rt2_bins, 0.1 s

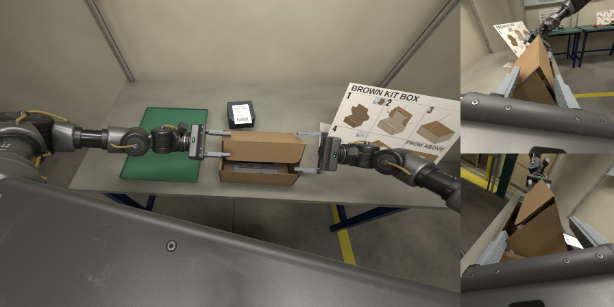R 496 -134 164, -12 99 -7, 73 14 67, 110. L 447 107 194, 21 -98 -8, -93 -17 -32, 60. Base. Head 14 59. Camera 116 16 699, 51 12 -85, 24 -97 0

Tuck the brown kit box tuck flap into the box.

0 129 121 128 128 128 128 0 128 128 128 128 128 128 115 128 128 128 128 128
